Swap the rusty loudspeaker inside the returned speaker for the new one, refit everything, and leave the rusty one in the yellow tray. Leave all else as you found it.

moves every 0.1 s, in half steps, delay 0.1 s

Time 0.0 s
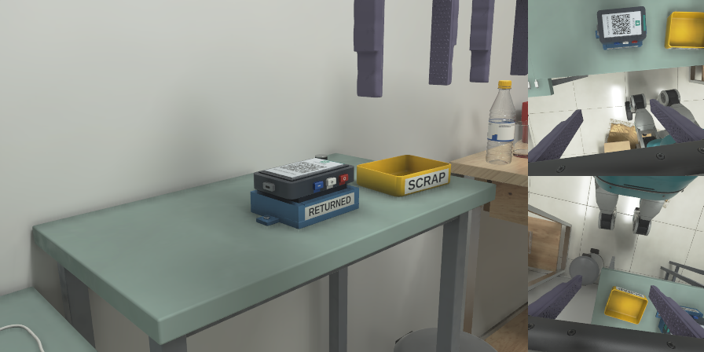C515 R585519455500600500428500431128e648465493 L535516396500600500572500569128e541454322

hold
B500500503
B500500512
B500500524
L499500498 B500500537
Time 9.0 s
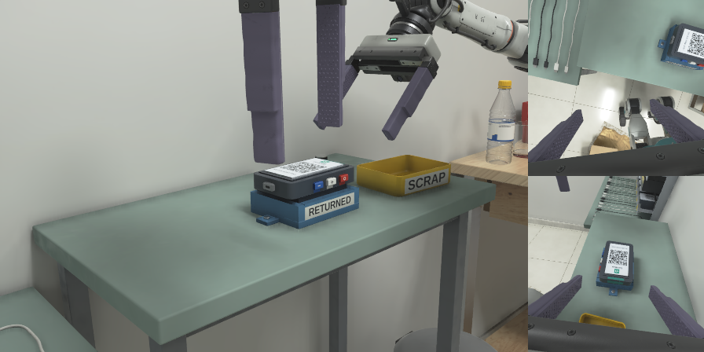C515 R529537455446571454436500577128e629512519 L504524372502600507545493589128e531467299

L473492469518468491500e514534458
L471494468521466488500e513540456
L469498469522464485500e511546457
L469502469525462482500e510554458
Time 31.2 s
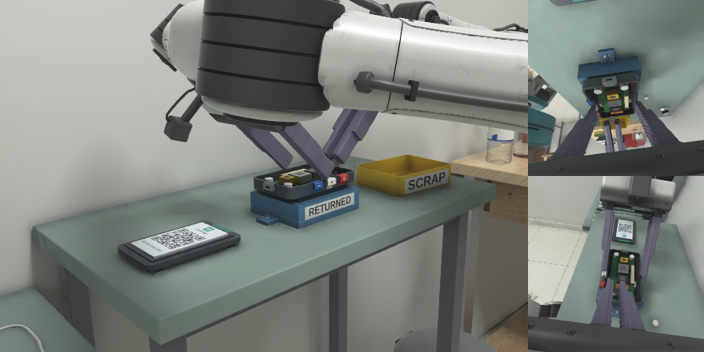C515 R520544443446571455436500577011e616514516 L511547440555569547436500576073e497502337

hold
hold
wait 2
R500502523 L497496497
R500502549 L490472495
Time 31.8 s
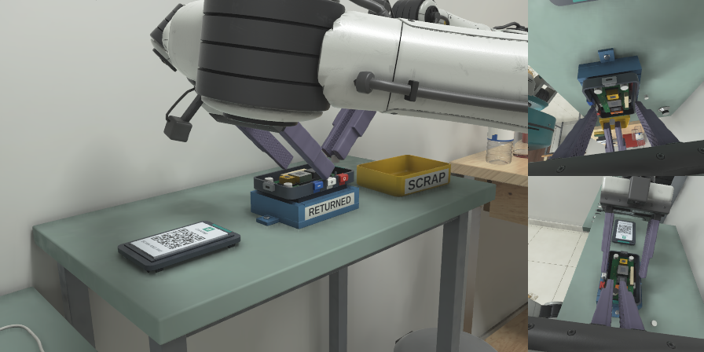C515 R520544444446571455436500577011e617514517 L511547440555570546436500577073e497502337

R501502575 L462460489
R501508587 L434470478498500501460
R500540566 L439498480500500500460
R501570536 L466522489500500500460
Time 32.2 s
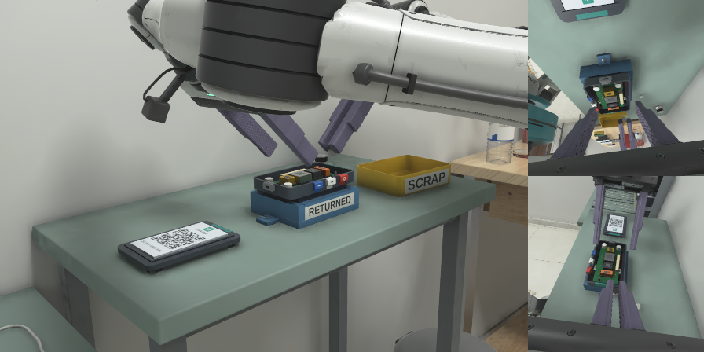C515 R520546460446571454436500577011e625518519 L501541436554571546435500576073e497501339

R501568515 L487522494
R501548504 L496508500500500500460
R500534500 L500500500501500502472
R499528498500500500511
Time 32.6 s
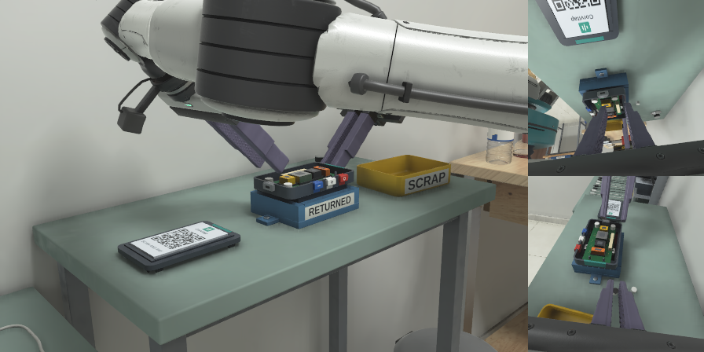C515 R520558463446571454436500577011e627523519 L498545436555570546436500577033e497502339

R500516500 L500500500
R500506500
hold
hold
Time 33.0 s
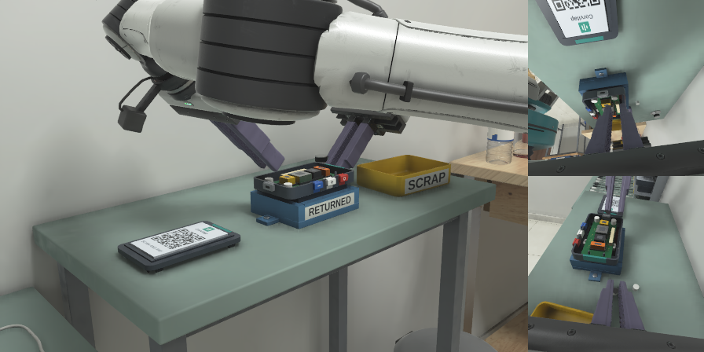C515 R520561462446571454436500577022e627524518 L498544436554571546436500577015e497502338

hold
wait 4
R502498499
hold
R500500500
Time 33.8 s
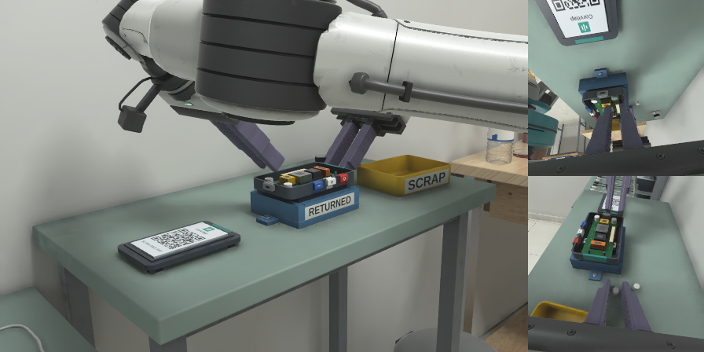C515 R520561462446571454436500577022e627523519 L498545436554571546436500577015e497502338

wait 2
R500478500
R499452498e494472502
R497428493 Le501492502
R490418480500500500540
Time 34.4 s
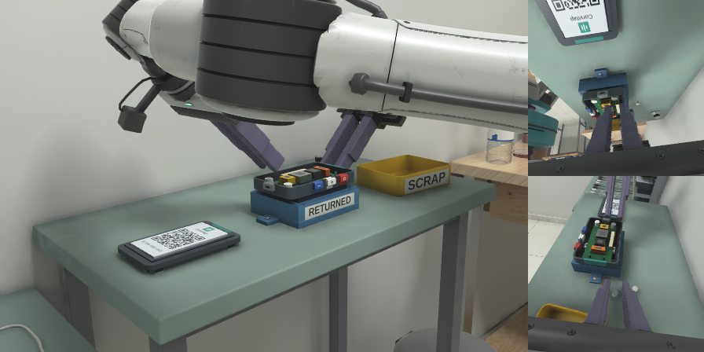C515 R520556462446571454436500577022e627521519 L498545436554571546436500577015e497503338

R475442452500500500540
R461478425500500500540
R454496413500500500540
R456498414500500500540
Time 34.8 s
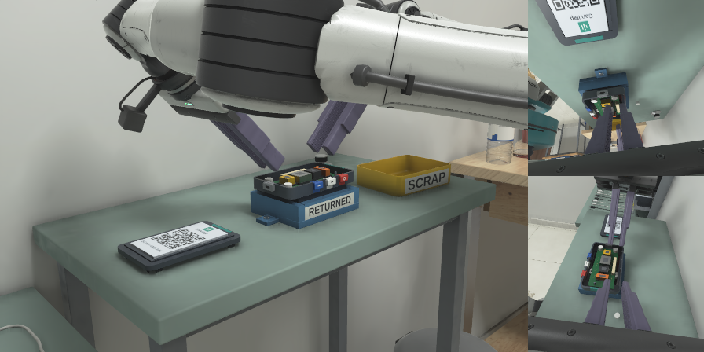C515 R515544452446571454436500577022e617514516 L498545436554571546436500577015e497501338

R466498434500500500534
R477500455
R488500479
hold
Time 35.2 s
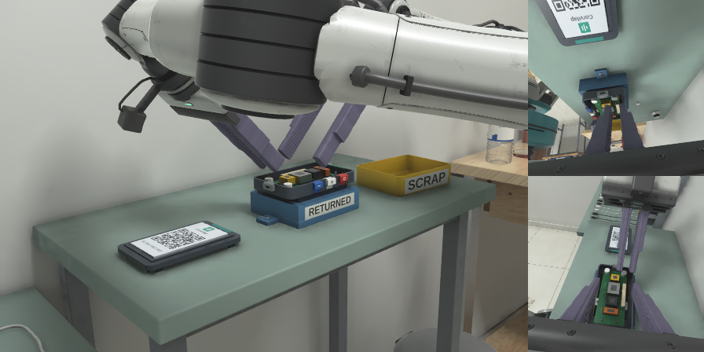C515 R508544437446571454435500576062e603512511 L498545436554571546436500577015e497501338

hold
hold
hold
R502512499 L500510500
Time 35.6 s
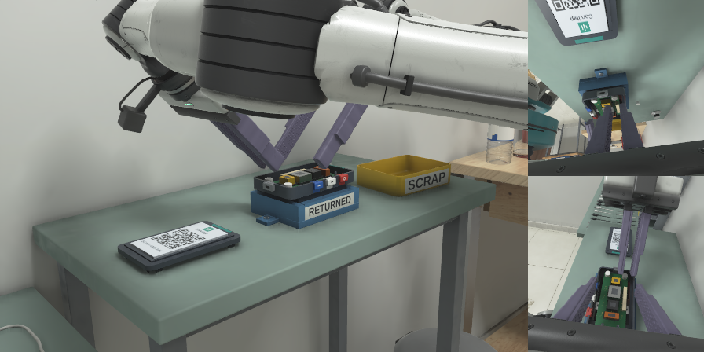C515 R507544437446571454436500577073e603512511 L498545436554571546436500577015e497501338

R502526499 L500520500
R500530500 L500522500
R500524500 L500518500
R502520499500500500500
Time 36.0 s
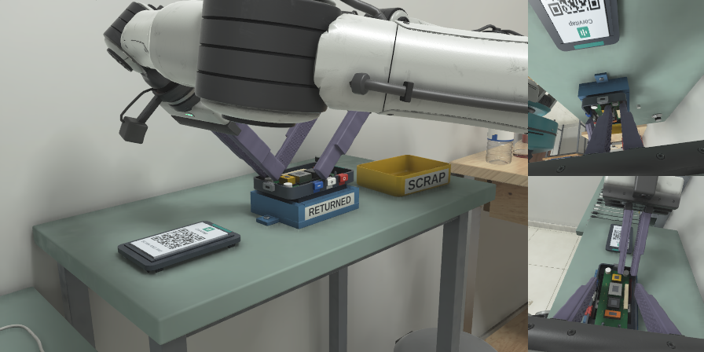C515 R507547437445570454436500577073e604514511 L498548436554571546436500577015e497503338

L497504499
R501520502
L498502501499500498485
hold
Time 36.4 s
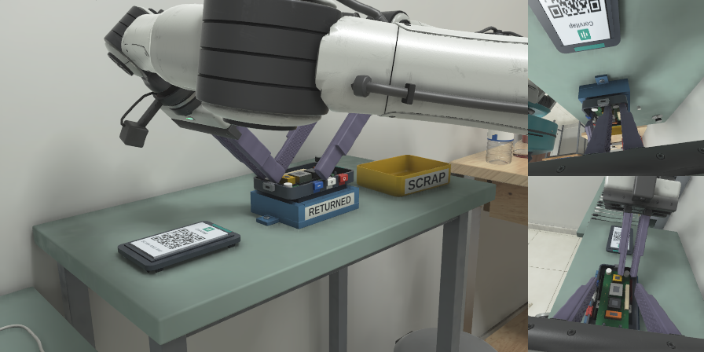C515 R507548437445569453436501577073e604515511 L498549435554571546436500577015e496503338

hold
hold
hold
hold
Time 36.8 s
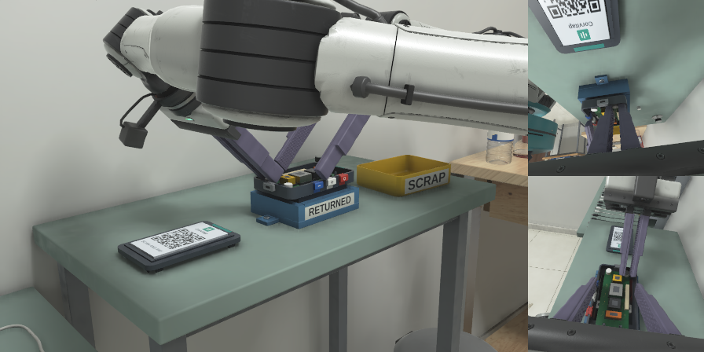C515 R507548437445569453436501577073e604515511 L498549435554571546436500577011e496504338

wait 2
L500494500
L500488500
L500482500
L497480499
L498484501
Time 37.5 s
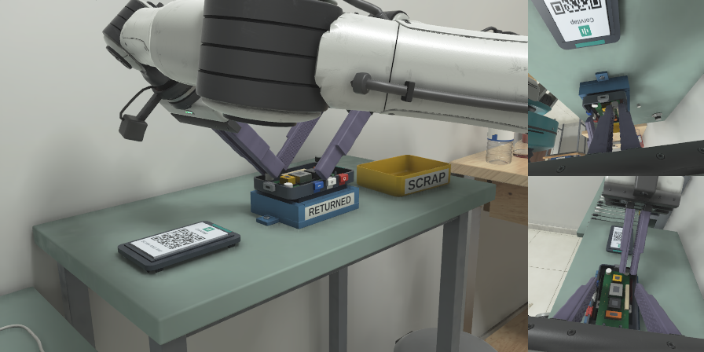C515 R507548437445569453436501577073e604515511 L498546435554570545436500577011e497502338

L498484501
L498490501
hold
hold
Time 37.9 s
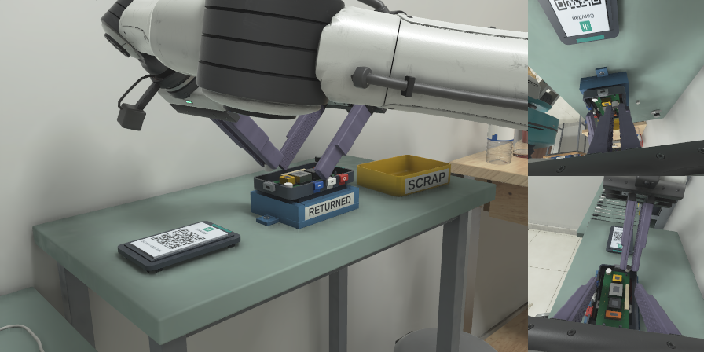C515 R507548437445569453436501577073e604515511 L498544435554570545436500577011e497502339

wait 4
L499502503
hold
L496502501
hold
hold
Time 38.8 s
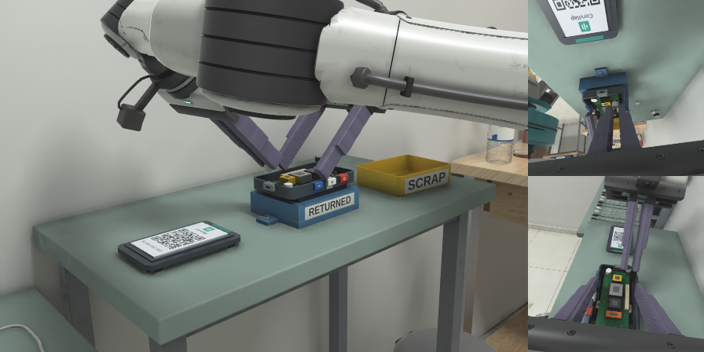C515 R507548437445569453436501577073e604515511 L498544435554570545436500577011e497502339

L481502496
L461504493
L445516491
L441532490
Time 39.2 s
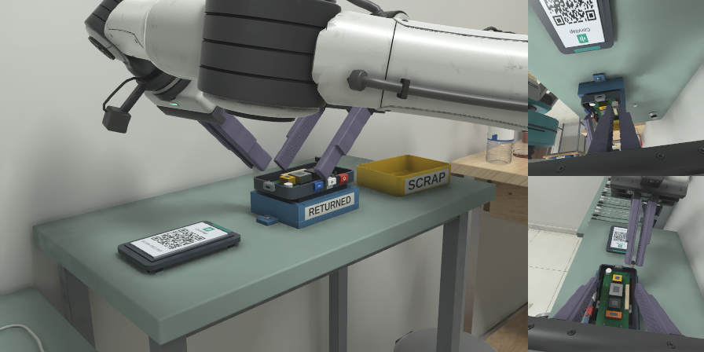C515 R507548437445569453436501577073e604515511 L493544435555570546436500577011e497502340

L459552494
L484562498
L497554499
L498538501
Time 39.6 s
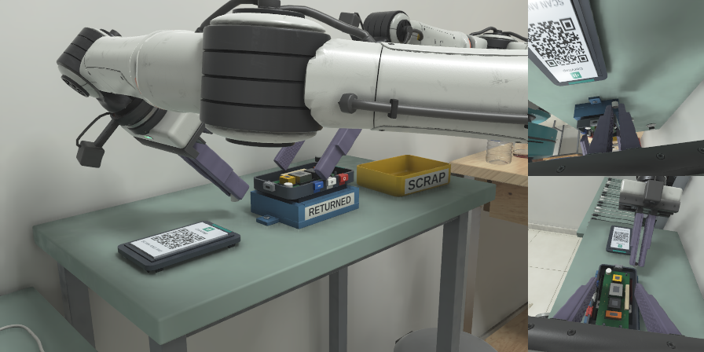C515 R507548437445569453436501577073e604515511 L486556433555570546436500577011e496509344

L498528501
L500524500500500500511e500500500
L500514500e500496500
L498506501
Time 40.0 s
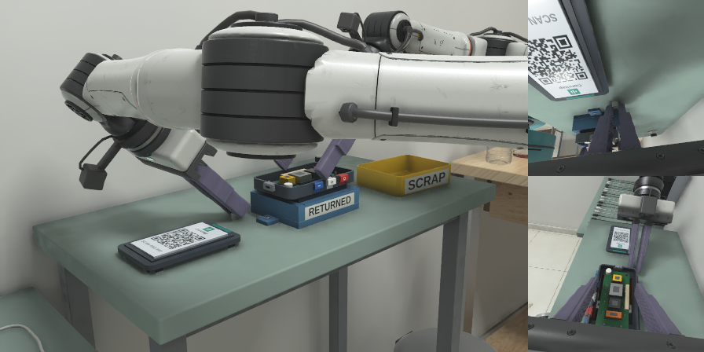C515 R507548437445569453436501577073e604515511 L486561433555570546436500577013e496510344

hold
hold
hold
L500478500
L502452499
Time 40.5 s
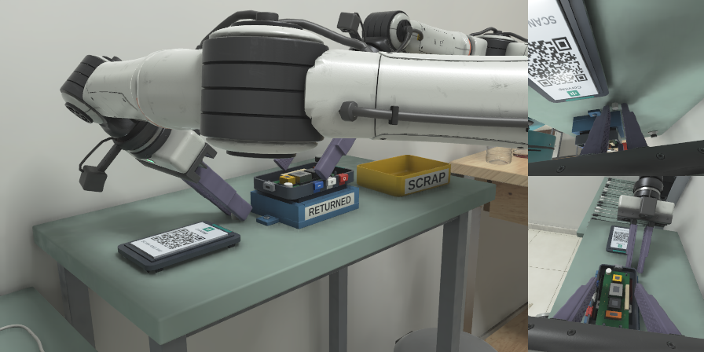C515 R507548437445569453436501577073e604515511 L486559433555570546436500577022e496509344

L510428498
L526420494500500500494
L556446485
L581482476
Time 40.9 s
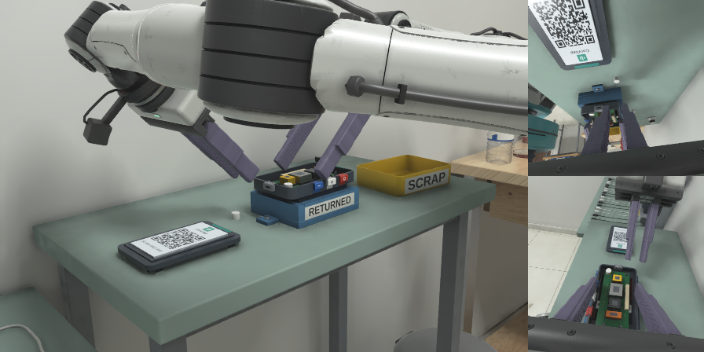C515 R507548437445569453436501577073e604515511 L493545432554571546436500577022e497503338

L573498479
L550500485
L526500494
hold
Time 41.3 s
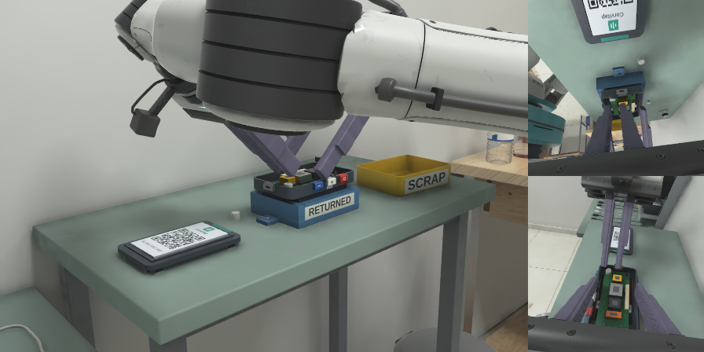C515 R507548437445569453436501577073e604515511 L504545428554571546435500576016e498502329

hold
hold
hold
L498512501e500496500
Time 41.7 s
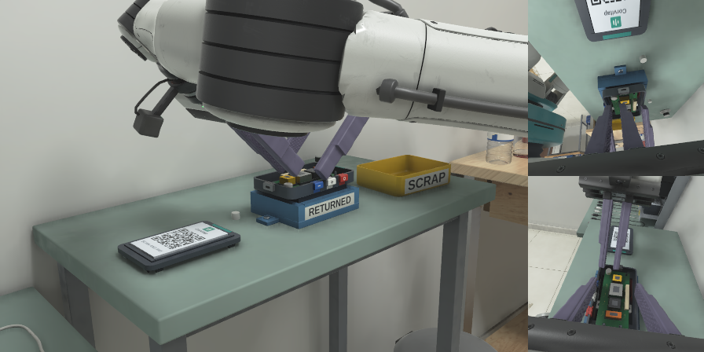C515 R507548437445569453436501577073e604515511 L504544428554570546436500577016e498502329

L498522501498498501500
L498522501
L498520501
L498512501
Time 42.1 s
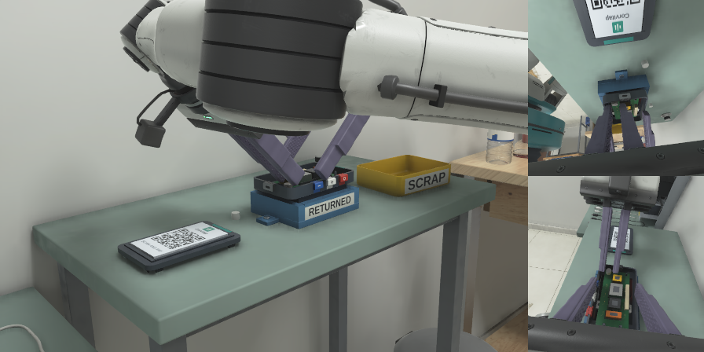C515 R507548437445569453436501577073e604515511 L504549428554571546435500576016e498503328

hold
hold
L498502501500500500484
hold
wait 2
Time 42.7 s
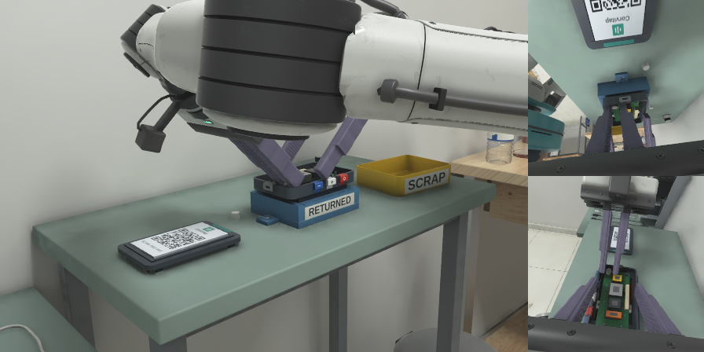C515 R507548437445569453436501577073e604515511 L504549428554571546435500576016e498503328

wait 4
L498494501
L498488501
L498484501
L498486501
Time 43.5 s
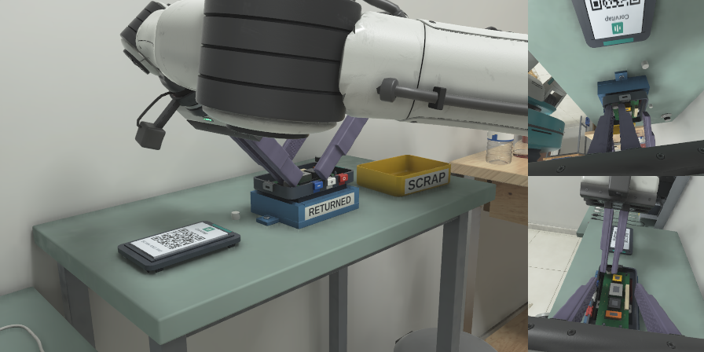C515 R507548437445569453436501577073e604515511 L504548428554571546435500576011e498503328

L498484501
L500484500
L500490500
hold
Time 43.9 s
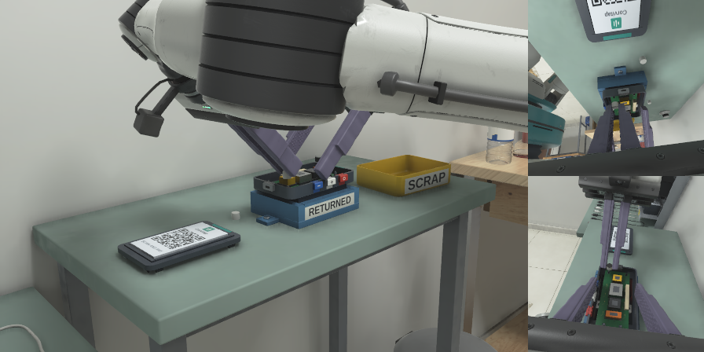C515 R507548437445569453436501577073e604515511 L504544428553571546435500576011e498501329

hold
hold
hold
R499496503 L481502494
R499474503503502497485 L458504486
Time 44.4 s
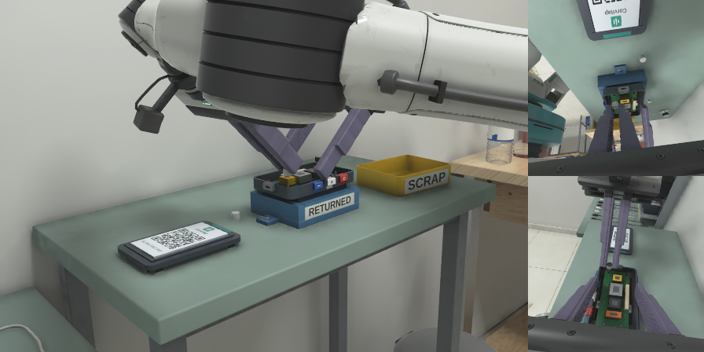C515 R508547437446570454436501577073e604515511 L503544428553571546435500576011e498501329

R493468503501514497500 L440512478
R493482505501528497500 L435522476
R494496507502536495500 L455546483
R494500507500536496500 L482566492
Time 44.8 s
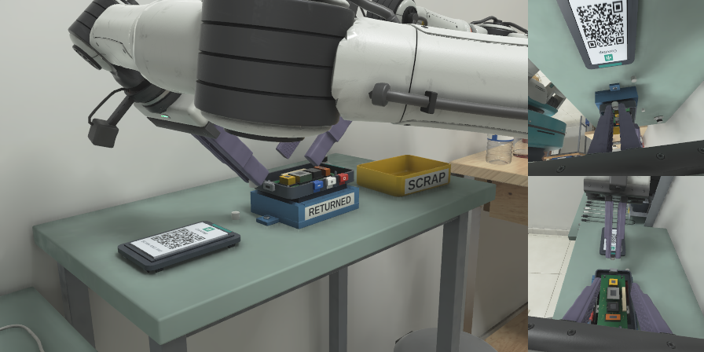C515 R506543438441571462447502585058e603510510 L491547423554571546435500576011e497503330

R494500507500536496500 L497560497e499518496
R495500508500538496500 L500542500e499510498
R497500508500538496500 L500530500e500506500
R497500508499536496500 L500526500500500500511
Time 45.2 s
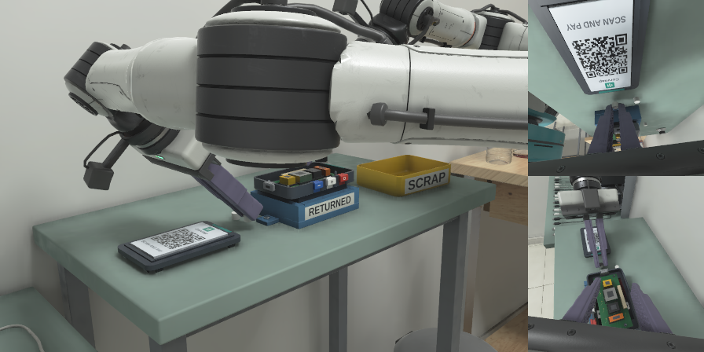C515 R505543439435574482476503597058e599504507 L490560423554571546435500576011e497508330

R497502508499536496500e476470477
R497502508500538494500 L500506500
R497500508500538494500
R497502508500536496500
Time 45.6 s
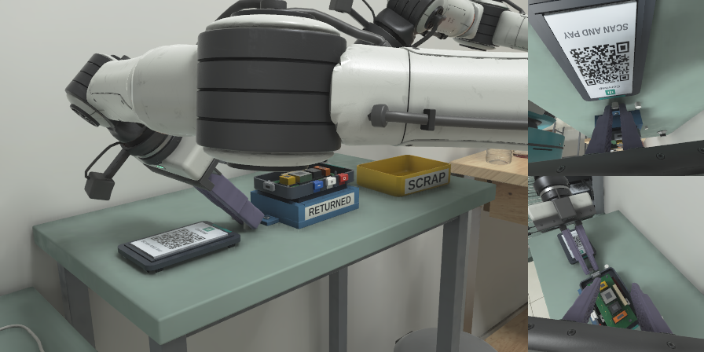C515 R504543441435576500504504600058e593498501 L490561423554571546435500576022e497509330

R498502507500536496500
R498500507499536496500
R498500507499536496500
R500502506500538496500
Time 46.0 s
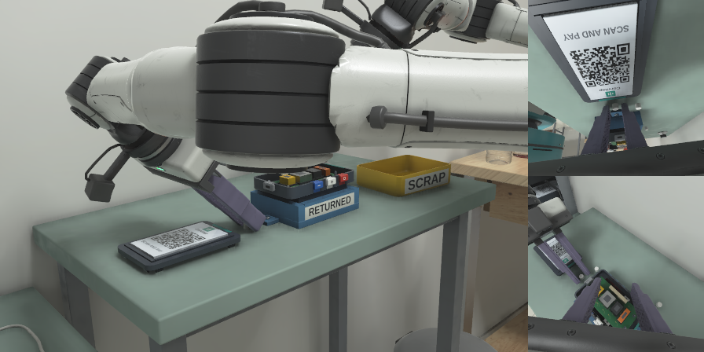C515 R504543443440578516531504595058e586495494 L491561423554571546435500576022e497509330

R500502506500538494500
R500502506500536496500
R500502506500536496500
R501502504500536496500
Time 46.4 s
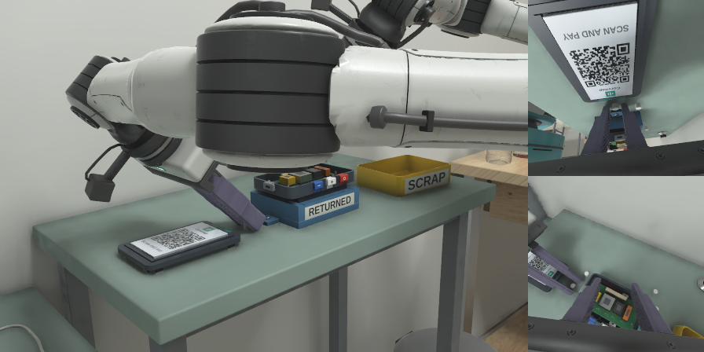C515 R504544444448580530553502585058e581492487 L491561423554571546435500576022e497509330

R501500504500536496500
R502502506500534496500
R501504504499526496500
R501506502499516498500
